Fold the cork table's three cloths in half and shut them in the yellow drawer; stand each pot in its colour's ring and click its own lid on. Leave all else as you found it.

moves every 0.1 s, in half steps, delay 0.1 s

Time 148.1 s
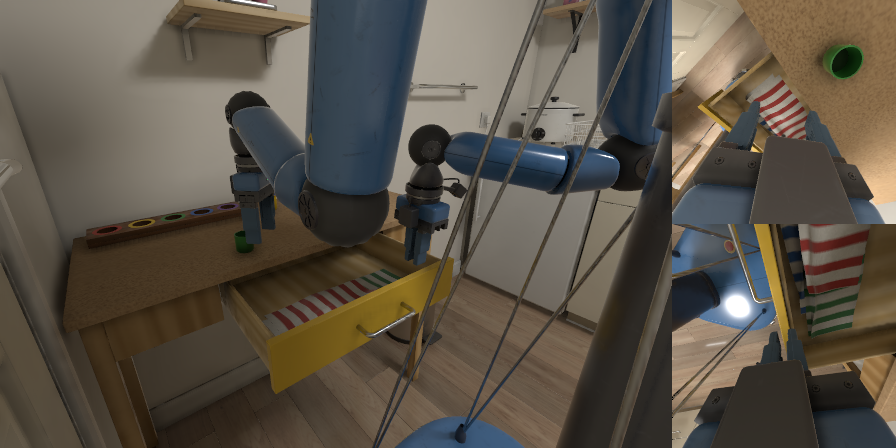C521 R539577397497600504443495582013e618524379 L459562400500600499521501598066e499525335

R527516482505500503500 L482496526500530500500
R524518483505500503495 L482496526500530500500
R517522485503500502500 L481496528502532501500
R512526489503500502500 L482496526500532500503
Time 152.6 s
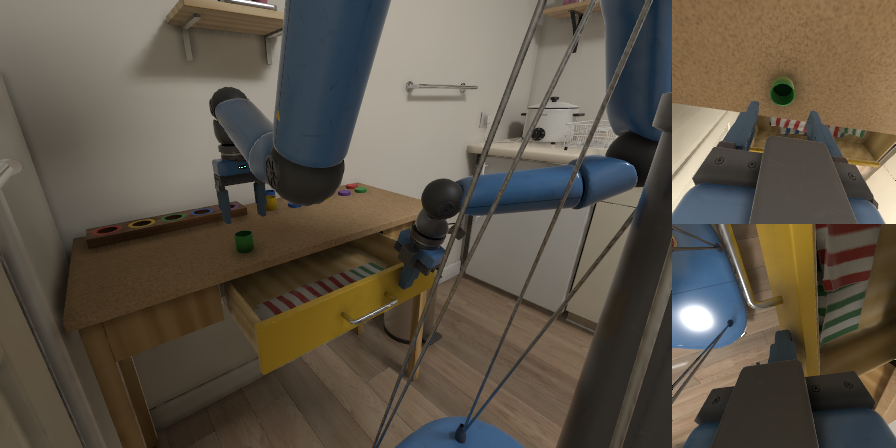C521 R536597406481594527446467577000e623522379 L447559419500600500582500557069e488519353

R489496516507500505500
R489496516507502505500
R489496516505502503500
R489496516505502503500
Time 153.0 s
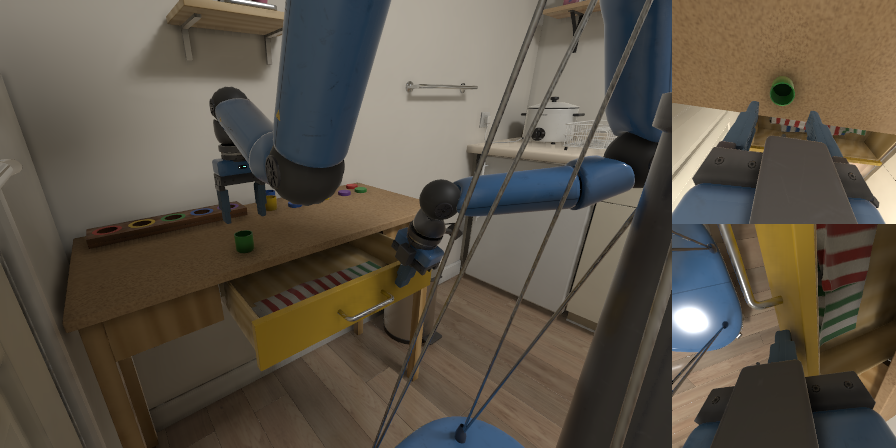C521 R534597409480594529446465576000e622523379 L447559419500600500582500557069e488519353

R489496516507502505500
R489496516
R489496516505500503500
R489496516507500505500
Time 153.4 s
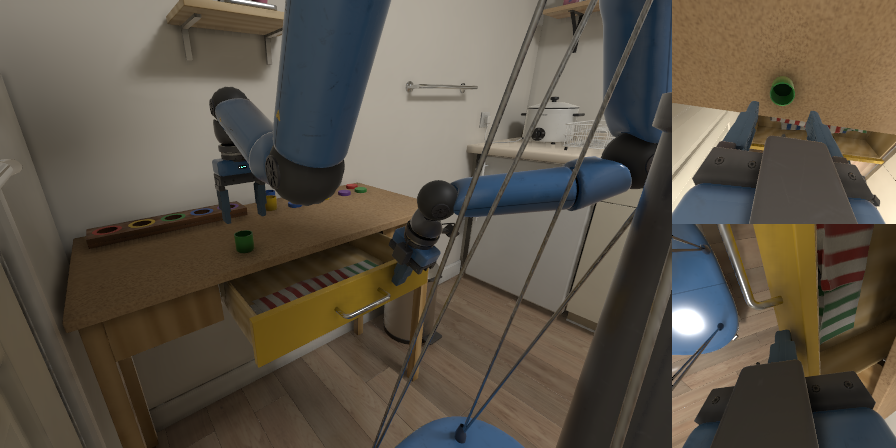C521 R532597411479593531447462576000e621523379 L447559419500600500582500557069e488519353

R489496516
R489496516505502503500
R489496516507502505500
R489496516
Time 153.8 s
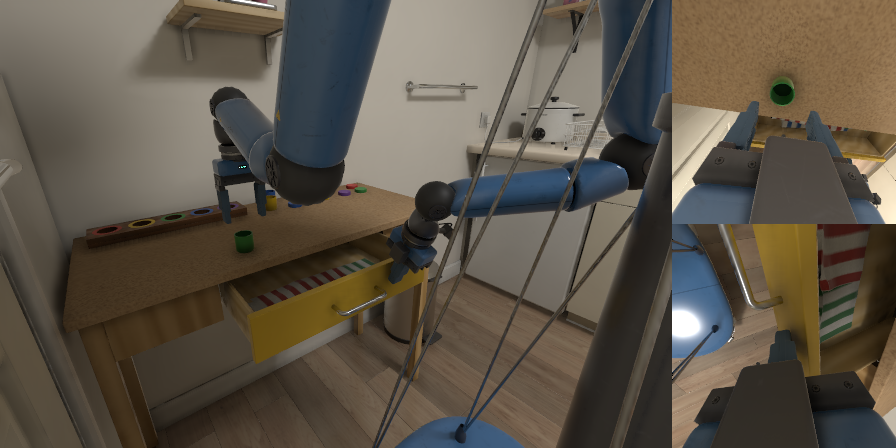C521 R531597413477591533447460575000e620523378 L447559419500600500582500557069e488519353

R490494515505500503500
R489494516507502505500
R489494516507502505500
R489494516507500505500
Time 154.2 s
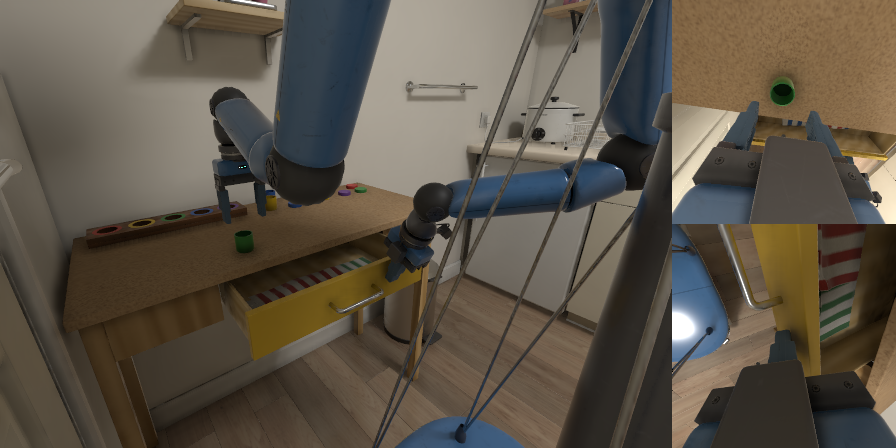C521 R529597415476590536448457574000e619523378 L447559419500600500582500557069e488519353

R489494516
R489494516507502505500
R489494516
R489494516507502505500
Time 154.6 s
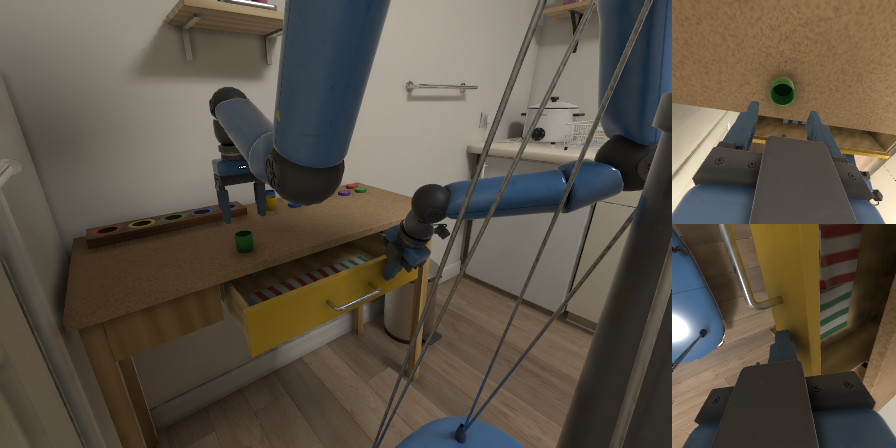C521 R528597417474589538448454573000e618524378 L447559419500600500582500557069e488519353

R487494518
R489494516505500503500
R489494516507500505500
R489494516507502505500
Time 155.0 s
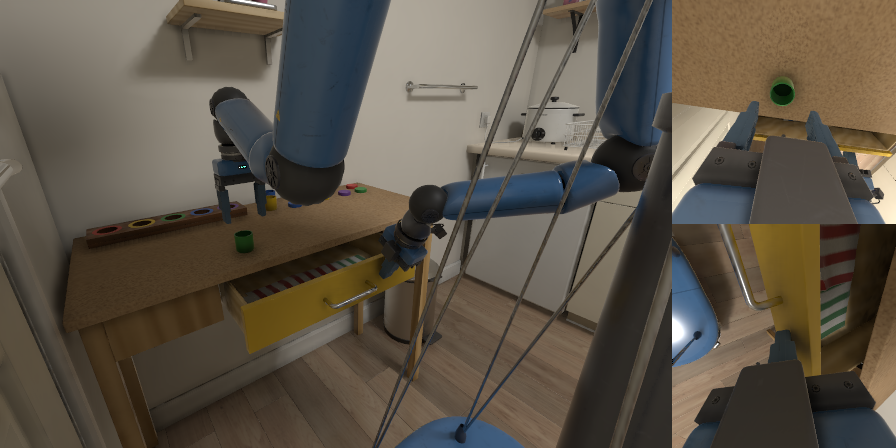C521 R526598419473588539449452571000e617524378 L447559419500600500582500557069e488519353

R489494516505502506500
R489494516
R489494516507502505500
R487494518
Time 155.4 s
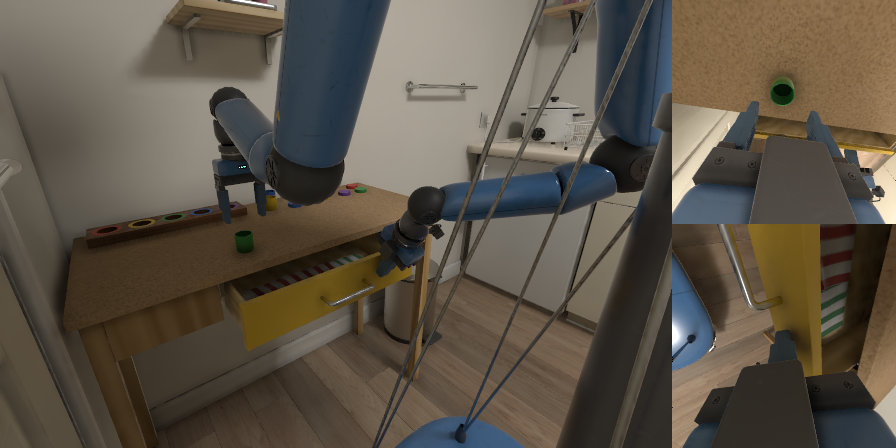C521 R525598421471586541450450570000e616524378 L447559419500600500582500557069e488519353

R487492518507502505500
R489492516
R489492516507500505500
R489492516
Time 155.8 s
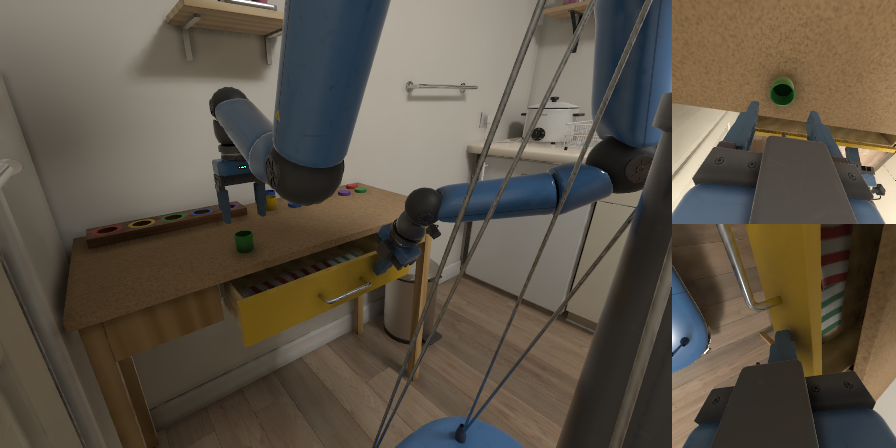C521 R523598424470585544451447569000e615524378 L446559419500600500582500557069e488519353

R489492516507502505500
R487492518
R487492518505502506500
R489492516505500506500
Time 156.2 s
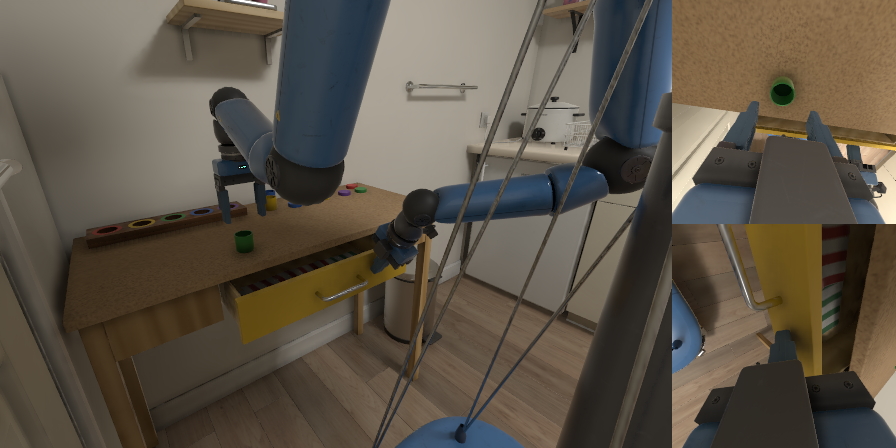C521 R522598426469584546452445568000e613525378 L446559419500600500582500557069e488519353

R489492516507500505500
R489492516507502505500
R487492518507502505500
R487492518507502505500
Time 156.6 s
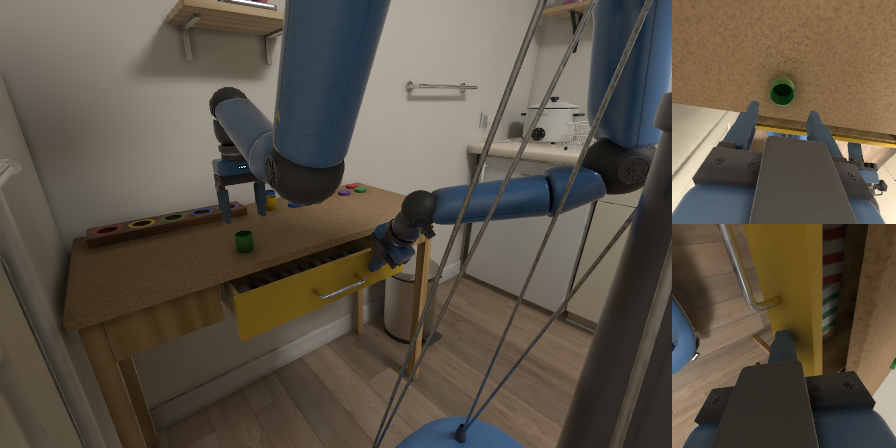C521 R520598428468582548452442566000e612525378 L447559419500600500582500557069e488519353

R487492518505502506500
R489492516505502506500
R489492516507502505500
R489492516
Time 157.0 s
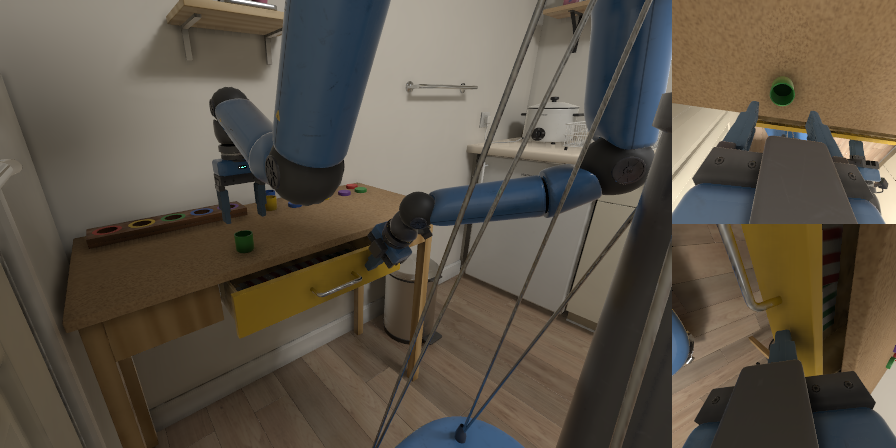C521 R519598430466580549454440565000e611525378 L447559419500600500582500557069e488519353

R489492516507500505500
R487492518
R487492518505502506500
R489492516
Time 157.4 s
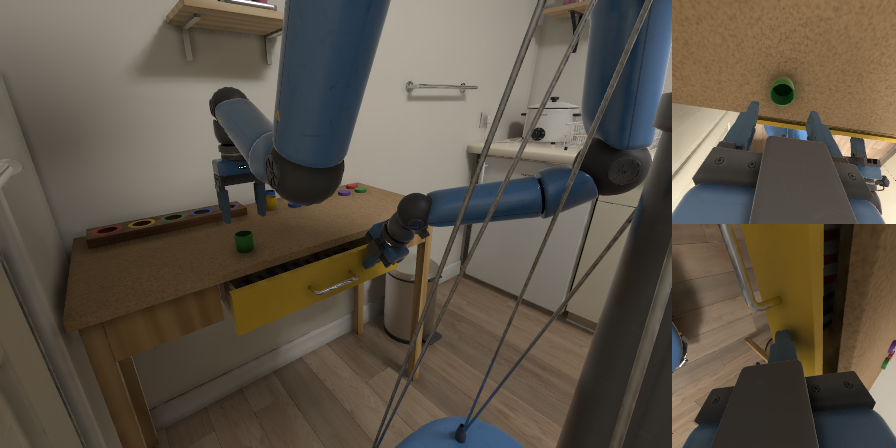C521 R517598433465578551454438564000e610525379 L447559419500600500582500557069e488519353

R489492516505502503500
R487492518
R489492516
R489492516
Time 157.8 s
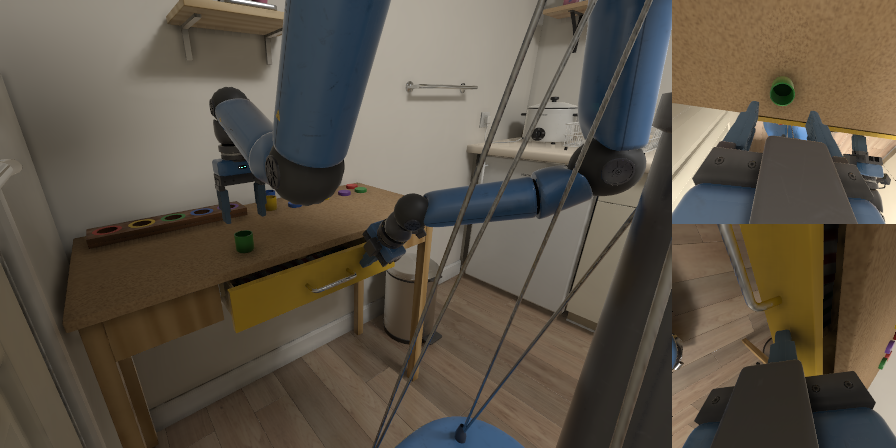C521 R516598435464578552455437563000e608526379 L447559419500600500582500557069e488519353

R489492516
R489492516
R489492516
R489492516
